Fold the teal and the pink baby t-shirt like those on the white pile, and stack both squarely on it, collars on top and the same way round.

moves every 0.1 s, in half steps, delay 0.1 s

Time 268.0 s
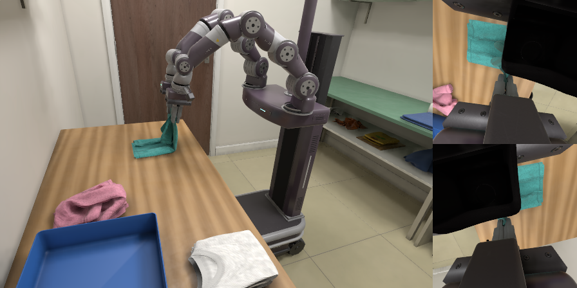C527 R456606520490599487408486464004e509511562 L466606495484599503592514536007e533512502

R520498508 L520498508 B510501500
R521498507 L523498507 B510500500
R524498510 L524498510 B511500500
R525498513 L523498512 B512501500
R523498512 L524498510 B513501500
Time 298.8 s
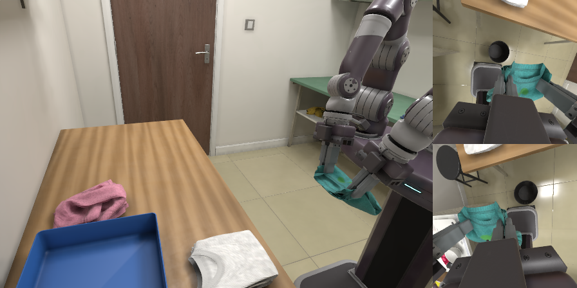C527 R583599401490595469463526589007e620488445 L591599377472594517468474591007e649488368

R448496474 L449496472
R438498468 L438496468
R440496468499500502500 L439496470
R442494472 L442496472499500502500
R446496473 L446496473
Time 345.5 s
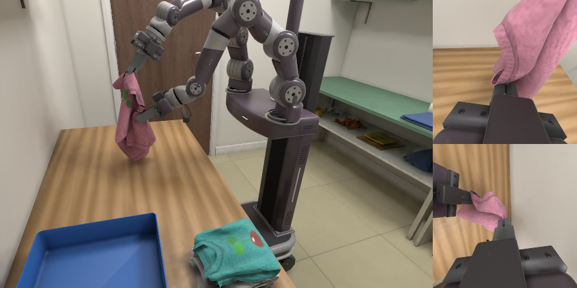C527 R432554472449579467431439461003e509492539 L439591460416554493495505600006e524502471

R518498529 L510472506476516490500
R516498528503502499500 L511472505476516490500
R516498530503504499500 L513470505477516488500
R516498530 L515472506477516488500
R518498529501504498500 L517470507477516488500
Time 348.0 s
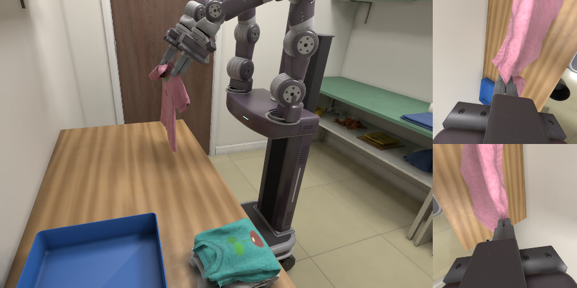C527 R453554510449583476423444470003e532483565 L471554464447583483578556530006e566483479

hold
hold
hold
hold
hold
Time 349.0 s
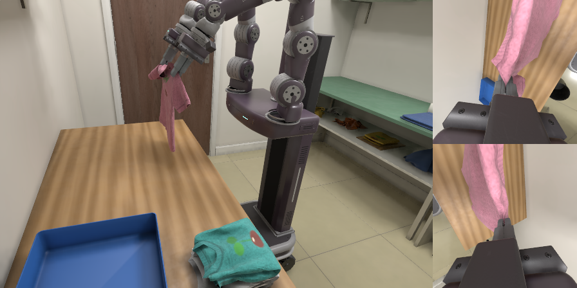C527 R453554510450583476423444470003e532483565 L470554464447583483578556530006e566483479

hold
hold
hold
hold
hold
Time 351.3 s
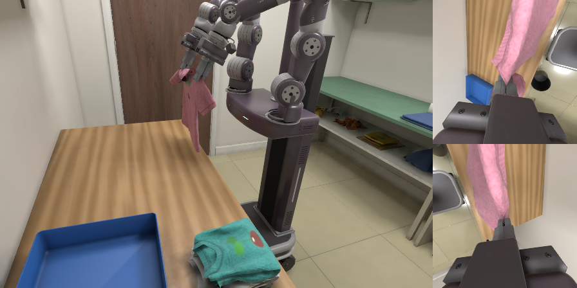C527 R472559518461590482416457467003e541484573 L490559471459590486584543533006e578483479

R502522501505500489500 L504522502505500489500
R496526498504500491500 L496526498504500491500
R493530497504500491500 L491530496504500491500
R489534495503500493500 L491534496504500491500
R487536495503500493500 L487536495504500491500
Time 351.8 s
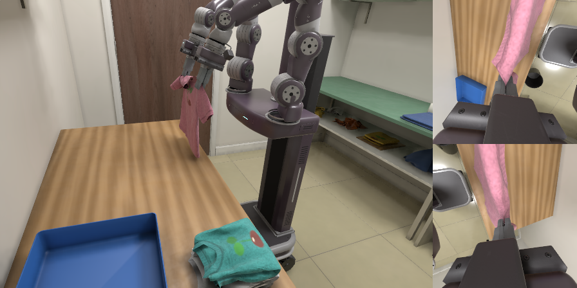C527 R473566518470594487412467466003e536483569 L491565472468594490588533534006e572483479

R485536494503500493500 L485536494503500493500
R481536494503500493500 L481536494503500493500
R477536493503500493500 L479536493500500494500
R472536488500500494500 L472536490500500494500
R469534487500500494500 L469536487502500494500
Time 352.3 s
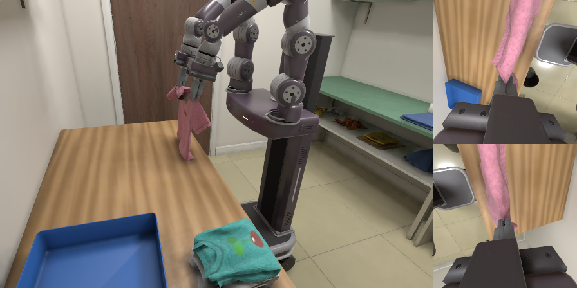C527 R468576516477597490410475465003e526484560 L486576470476597492590525535006e558484478

R465534485502500494500 L465536485502500494500
R462536486502500494500 L462534486502500494500
R462536486502500494500e446514464 L460534486502500494500e467512495
R462534486502500494500e469508481 L462534486502500496500e439520490
R465536485502500496500e450522468 L464536487502500496500e464508494
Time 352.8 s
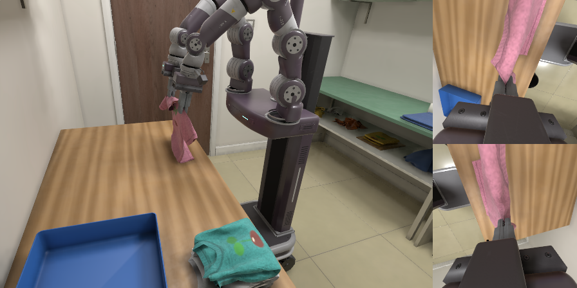C527 R458586512484598492408482465003e512488550 L476586466482598495592519535006e542489476

R464538487502500496500e471512481 L464538487502500496500e442524489
R465538485502500496500e451528471 L463536485502500496500e466514492
R463534485502500496500 L464536487502500496500
R465536485502500496500 L464536487502500496500
R464534487501500498500 L464536487502500496500
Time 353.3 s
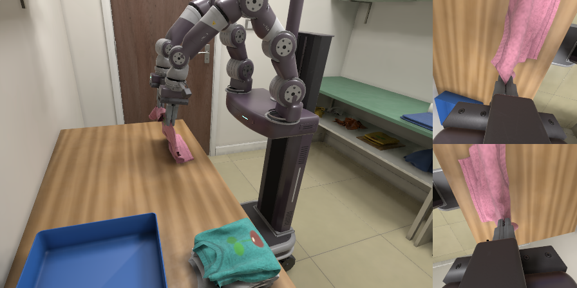C527 R447597508488599493408487464003e499496542 L465596462486599497592514535006e527496473

R464534487501500498500 L466534488502500496500
R467532486502500496500 L469532487
R470530488 L469530487501500498500
R470528490 L468528489
R472528490500500500500 L470526490
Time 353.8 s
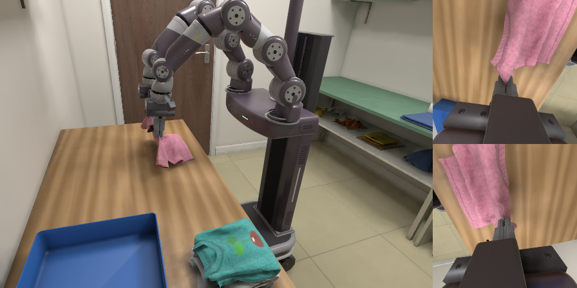C527 R437606504492600495407490464003e488505536 L455606458490600498593510536006e515506469

R472528490 L472526490
R472526488 L474526489500500500500
R474524489500500500500 L474526489
R476524490 L474526489
R478522491 L477522493
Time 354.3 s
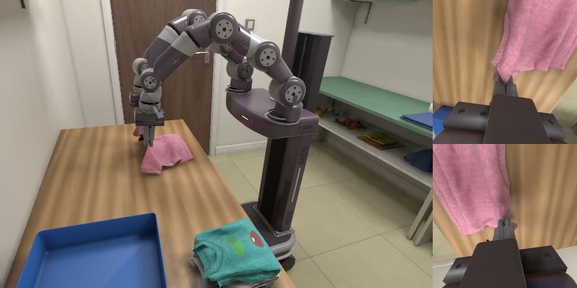C527 R429614501492600495407491464003e481514533 L447614455491600499593509536006e507515467

R487512495 L486512496500500500500
hold
R502498501500500500500
hold
R502498501
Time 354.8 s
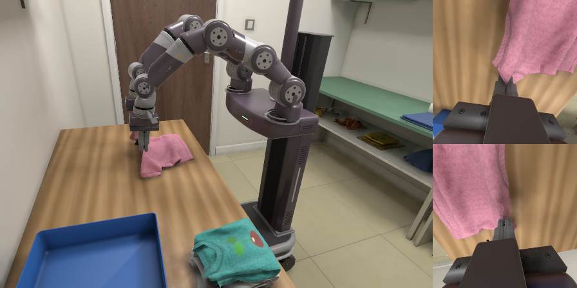C527 R426618500492600495407491464003e478519531 L443617453491600499593508536006e504520466

hold
hold
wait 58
B502500500
B511499500
B525497499
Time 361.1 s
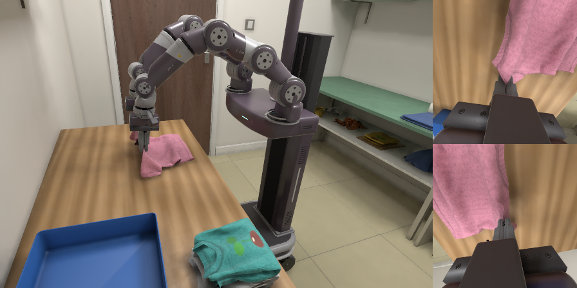C527 R426618500492600495407491464003e478519531 L443617453491600499593509536006e503520466

L496502498 B537496498
B543496498
B540496498
B531497499
B516498500
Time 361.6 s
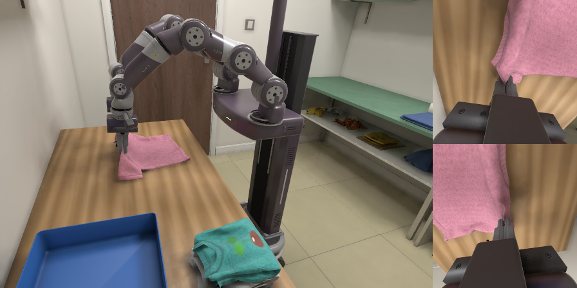C527 R406618495493600495407492464003e459519527 L424618449492600499593508535006e485520461

hold
hold
hold
hold
hold
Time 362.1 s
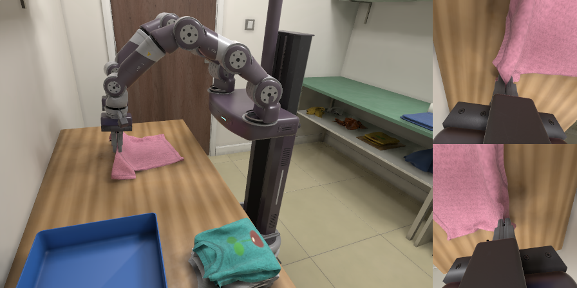C527 R404617495492600495407491464003e456518526 L422617448491600499593509535006e482519460

hold
hold
hold
hold
hold
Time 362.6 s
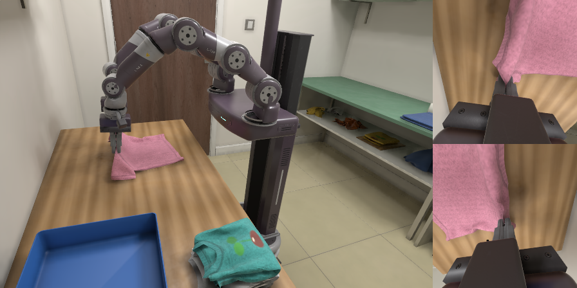C527 R404617494492600495407491464003e456519526 L421617448491600499593509535006e481519460

hold
hold
hold
hold
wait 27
R496512500501502498500 L490512498500502500500
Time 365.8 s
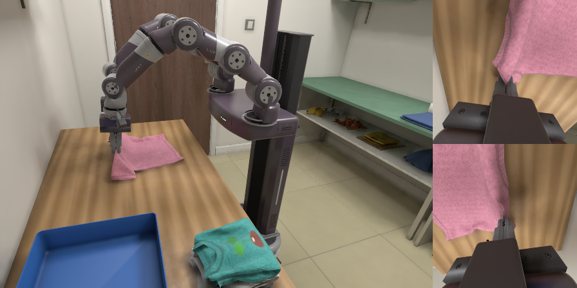C527 R404618494493600495407491464003e456519526 L421617448491600499593509535006e481519460

R488526502501504498500 L477528497499504502500
R484532502501506498500 L474534496499506502500
R486530503499506497500 L476532496499506502500
R490528502499506497500 L481528499498504504500
R493528501501506498500 L485526500498504504500
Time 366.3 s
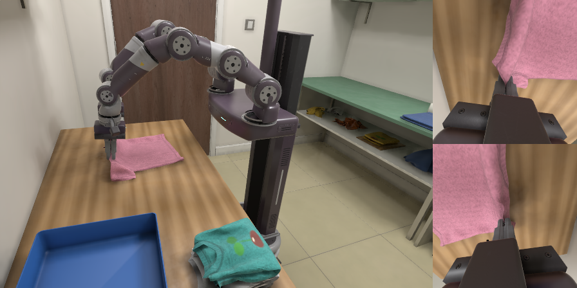C527 R400624494495600496405494468003e452525525 L415624447491600499595509531006e477527459

R493530501501504498500 L487528501497504501500
R492532503501504498500 L489530500
R494534504 L489528500499504502500
R497532503500502500500 L491526501
R497524501500504500500 L493520501500502500500
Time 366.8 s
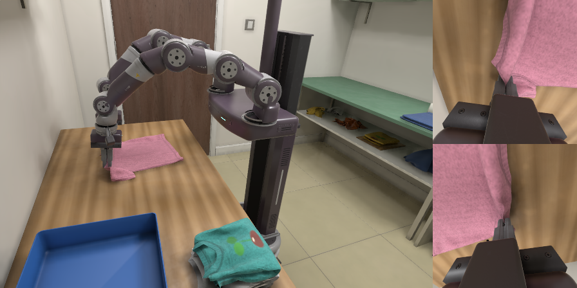C527 R398633495497600497404496472003e448533524 L411633447490599498595510528006e473535459

R497516501501504498510 L493512501500502500504
R497508501500502500507 L494506500499502502500
R494502500498500504508 L494504498498502504510
R494500500 L494500498
R496498500499500502512 L494498498498500504510
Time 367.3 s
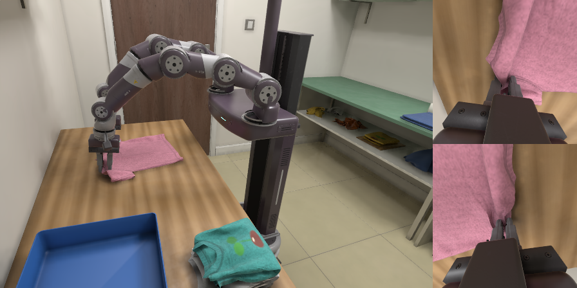C527 R396638495496600497404496474018e447537523 L409637447489599497596511526020e472540459

R494498498498500504500 L494498500
R493498497 L494498500498500504500
R490496498498500504500 L491496496498500506500
R487492499498500506504 L488494493500500506504
R484486498497500507500 L486488492499500508500
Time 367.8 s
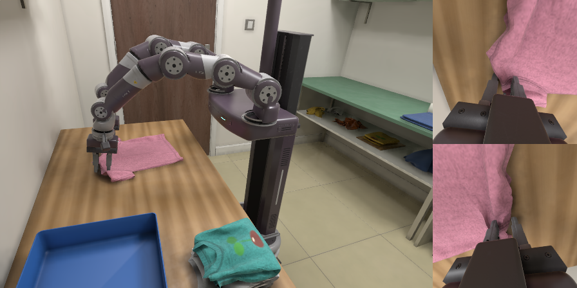C527 R394638494494600496404493474030e446538523 L407637446486599496596515526030e472541459

R482480497497500507500 L484484491497500507500
R482476497498500506500 L482480490497500507500
R482478497498500506500 L481478488497500507500
R489486500 L489484491
R497494501499500502503 L499494497499500502503
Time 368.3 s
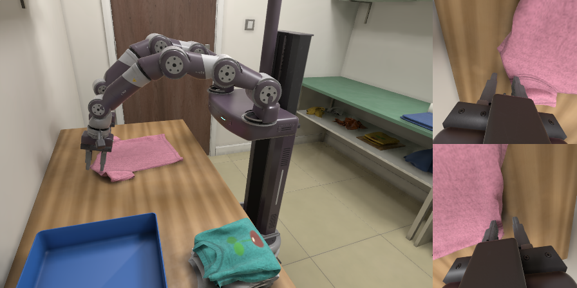C527 R389633493488599493404487474034e446537524 L401633443479598494594522525034e472540458

L502498501
R503498499
hold
hold
hold
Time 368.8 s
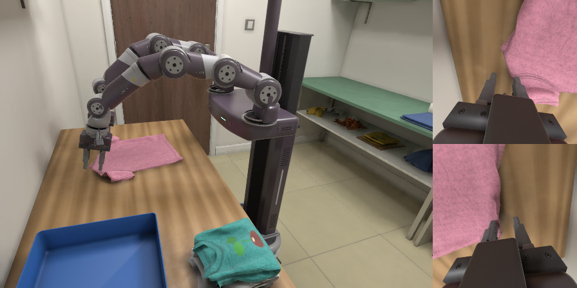C527 R388633493488599493404486474037e446537524 L401632442478597494594523525037e472540458

hold
hold
hold
L503498499
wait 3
R504476502502498501500 L506478502501496498500
R506456502503496499500 L510458502502494496500
R507450503501494498500 L514452502503494497500
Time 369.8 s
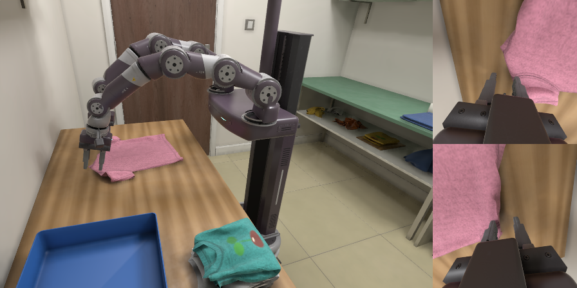C527 R388631493488599493405486473037e447535524 L401631442479598494594522526037e472539458

R511458505501494498500 L518458503503494497500
R511464505501494498500 L519466506502494494500
R511472505503494499500 L520472508502494494500
R517480507503494499500 L528480510504494495500
R522484509501492498497 L534486512504494495497
